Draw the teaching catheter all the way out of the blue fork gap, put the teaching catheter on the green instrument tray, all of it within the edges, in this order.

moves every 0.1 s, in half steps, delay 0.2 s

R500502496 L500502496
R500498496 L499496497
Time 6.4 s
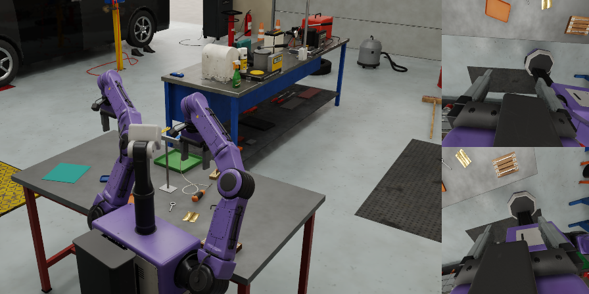C525 R480694632500600500576500434094e513677564 L396693696500600500575500434094e427672625

R500486496e500486506 L499484497e502486507
R500468496e500468506 L499466497e502468507
R500448496e498452506 L500448496e500452506
R500436496e487442501 L500436496e493446506
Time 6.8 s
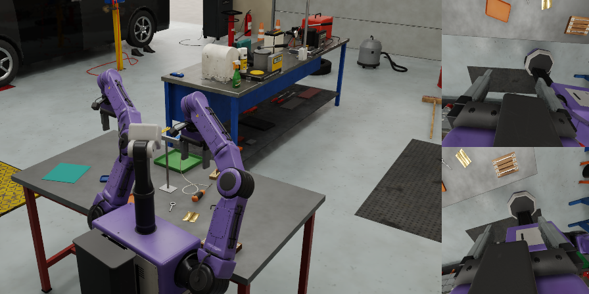C525 R480691632500600500576500434094e512675564 L396690697500600500575500434094e427669625

R500438496e489444502 L500436496e493444506
R500444496e494446504 L500442496e497446507
R499448497e502452507 L500448496e502448507
R499448497e502450507 L501448496e503448508
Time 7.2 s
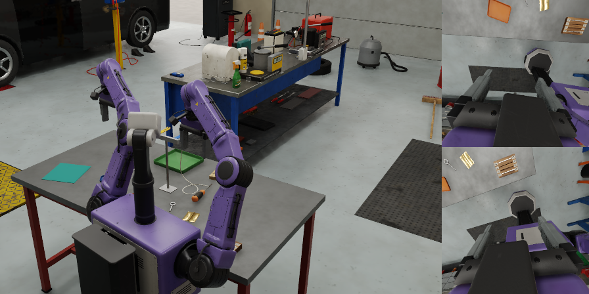C525 R480680632500600500575500434094e511664563 L396680696500600500575500434094e426659625

R501454496e509454510 L501454496e508450507
R500468496e515464510 L500466496e512460509
hold
hold
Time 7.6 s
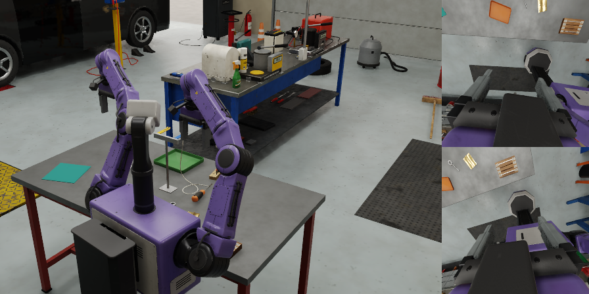C525 R480672632500600500576500434094e512656564 L396671696500600500575500434094e427650625

hold
hold
hold
hold
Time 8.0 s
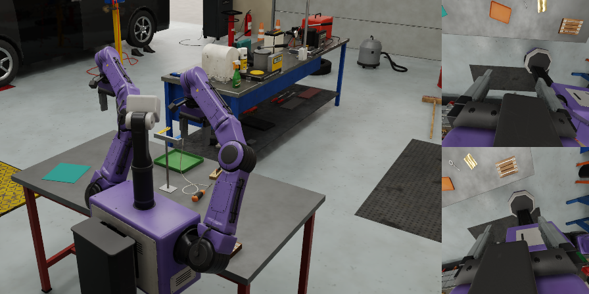C525 R480671632500600500576500434094e513655564 L396671696500600500575500434094e428649625

B500500499
B500500496
B500500491
B500500484
B500500478
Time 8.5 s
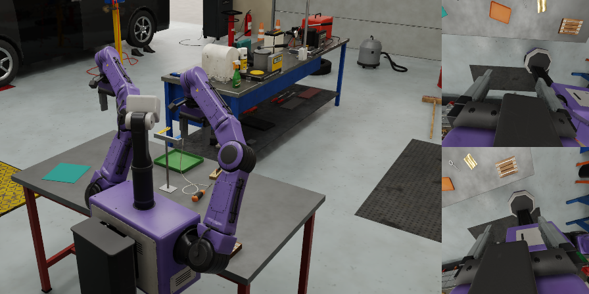C525 R480671632500600500575500434094e513655563 L397671697500600500575500434094e428649625

L502500494 B500500473
B500500468
R502502490 B500500462
L500500494 B500500457
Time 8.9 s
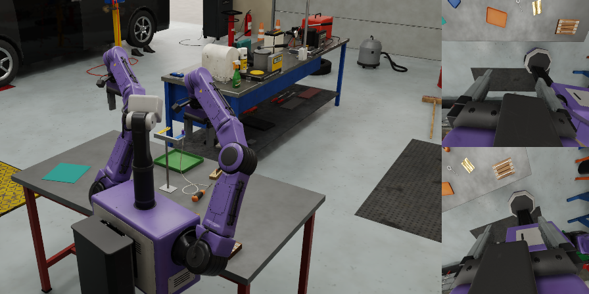C525 R486671629500600500570500429094e513654557 L406671699500600500570500429094e434649625

B500500453
B501500448
B501500443
L501502496 B500500438
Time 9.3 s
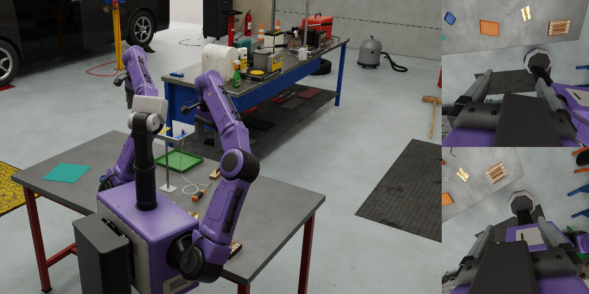C525 R495671621500600500561500420094e513654546 L425670701500600500561500420094e443649624

B500500434
L500500494 B500500431
B500500428
R498502495 B500500424
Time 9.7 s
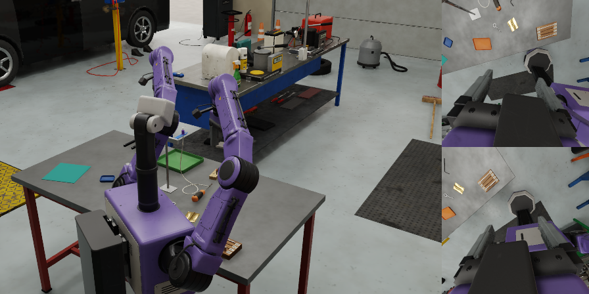C525 R506671609500600500545500411094e510654531 L453671701500600500545500411094e457649622

B500500421
B500500419
B500500417
B500500414
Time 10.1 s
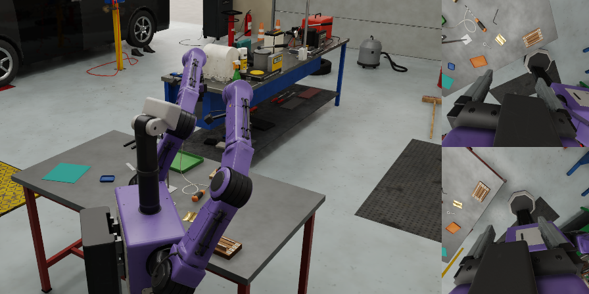C525 R517671592500600500524500403094e502654515 L485671693500600500524500403094e471649615

B500500413
R495502496 B500499411
L497502497 B499500408
B498500408
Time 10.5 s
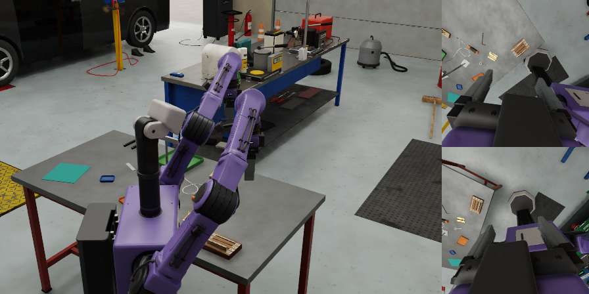C525 R524671570500600500499500400094e491654499 L518671676500600500499500400094e486649604

B499499410
B500499411
B501499412
B501499414
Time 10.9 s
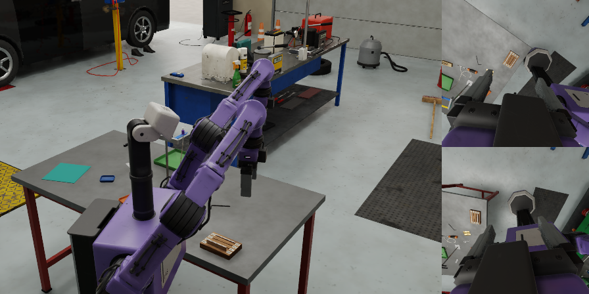C525 R522671546500600500473500404094e474655487 L545670650501600500473500404094e497650589

B501500416
B500500417
B500500419
B499499422
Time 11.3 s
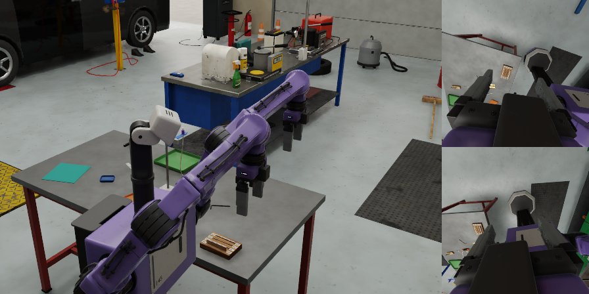C525 R520672524500600500450500414094e457655479 L567671618500600500449500414094e504650572

B499499425
B500499428
B500499432
L497498501 B500499437
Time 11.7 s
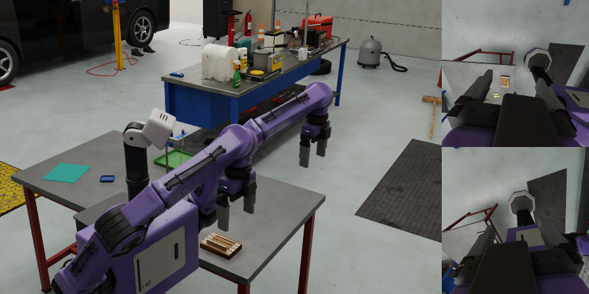C525 R510671506500600500431500427094e439655476 L578671587500600500431500427094e507650556

B500499441
B500499445
R501500503 B499499450
B499499454
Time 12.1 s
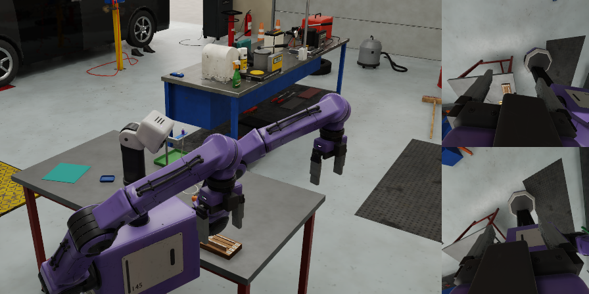C525 R499671492500600500419500441094e425655476 L581671560500600500419500441094e506650544

B500499459
B500499464
R500500500 B500499470
L499500502 B500499475
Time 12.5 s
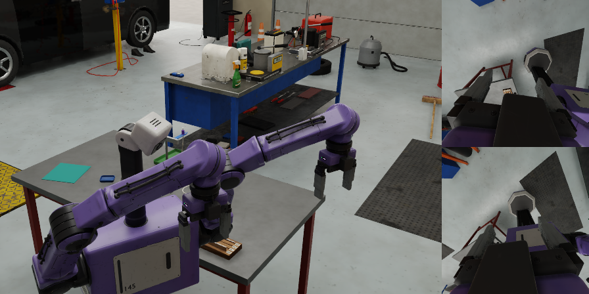C525 R491671485500600500412500452094e416655478 L581671541500600500412500452094e504650535

B500499481
L487496495 B500499488
L481494493 B500499494
R483502493
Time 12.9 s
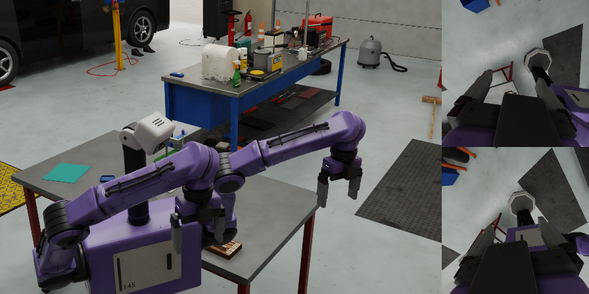C525 R489671482499600500409499458094e409655478 L582671532500600500409499458094e500650531

hold
hold
hold
hold
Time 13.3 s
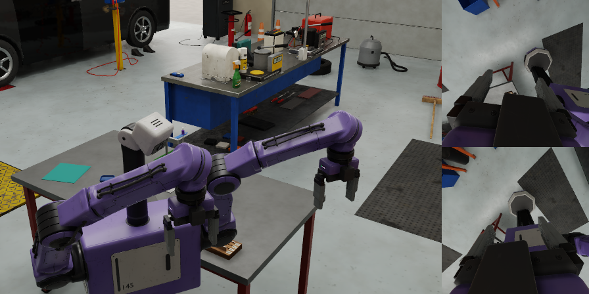C525 R485671481500600500409500459094e408655478 L579670530501600500409501459094e500650530

hold
hold
hold
hold
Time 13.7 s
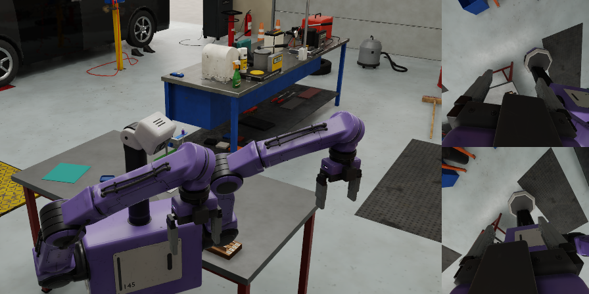C525 R487671481500600500409500459094e408655478 L581671531500600500409500459094e500650531

hold
R499506502
hold
R498504499 B500500500
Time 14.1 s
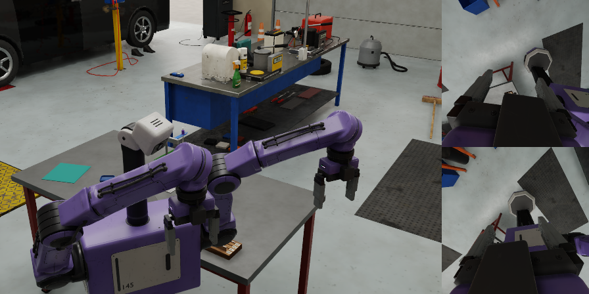C525 R486671481500600500409500459094e408655478 L579670531500600500409500459094e500650531

B498500501
B493500502
B487500503
B481500503
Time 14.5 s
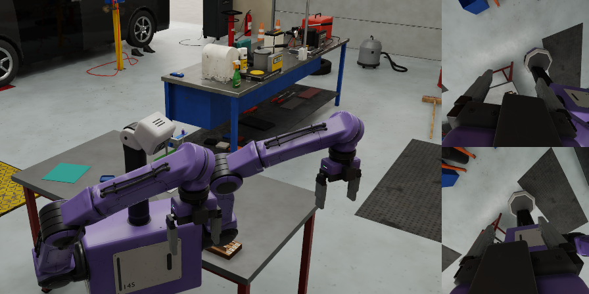C525 R487671482500600500409500458094e409655479 L580671532500600500409500458094e499650532

B476500503
B471500503
B466500505
B460501506
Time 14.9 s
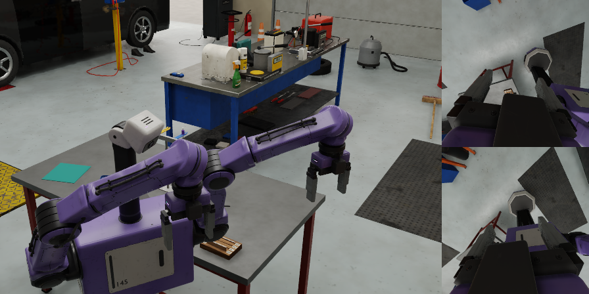C525 R483671491500600501410501456094e410655489 L575670544501600500410501456094e499650544

B455501508
B450501511
B446501514
B442501516
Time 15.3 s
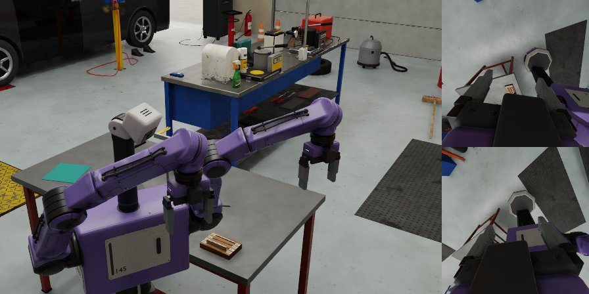C525 R480671508500600500412500452094e404655504 L570671564500600500412500453094e491650563

B439500520
L503502503 B435500523
R499498502 B432500523
B430500524
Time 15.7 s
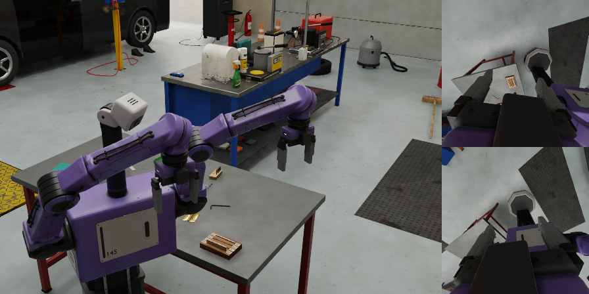C525 R471671533500600500415500448094e395655526 L558671594500600500415500448094e479650589

B428499527
L497498503 B426499528
B425499528
B424499528
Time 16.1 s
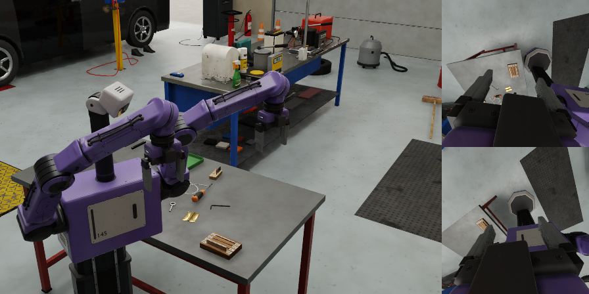C525 R458671563500600500419500442094e384655551 L540671630500600500418500442094e463650619

B424499528
R496500499 B424498528
B424498528
B425498526
